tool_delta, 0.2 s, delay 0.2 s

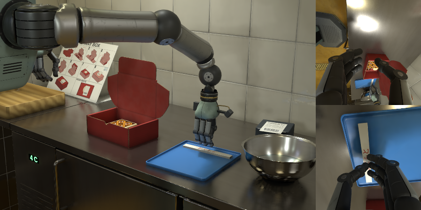R 173 582 1567, -2 100 -2, -59 -3 -80, 0, tips 0 -7 145, 23 6 146, 0 7 148, -23 3 146. L -420 408 1825, 28 96 4, 57 -20 80, 29, tips 0 24 145, 23 -22 147, 0 -23 146, -23 -23 146. Base. Camera 632, 0 28 96, 100 0 0

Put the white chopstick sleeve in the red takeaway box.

R500500500500500500607t500438503i500586492m500558502r500589492 L500500500500500500501t500500500i500500500m500500500r500500500 B500500500
